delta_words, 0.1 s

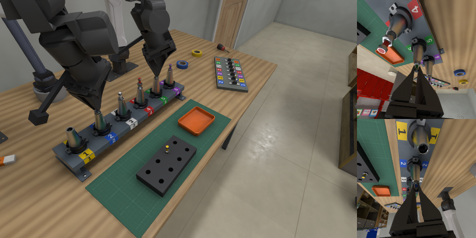R -187 328 371, 13 90 41, -96 1 29, 10. L -48 328 569, 42 90 9, -23 0 97, 10. Camera 472, 6 69 72, 100 -9 0

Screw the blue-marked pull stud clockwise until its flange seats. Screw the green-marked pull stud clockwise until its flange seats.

R right 0 cw 11 close 10 L right 0 tipaway 1 cw 11 close 10
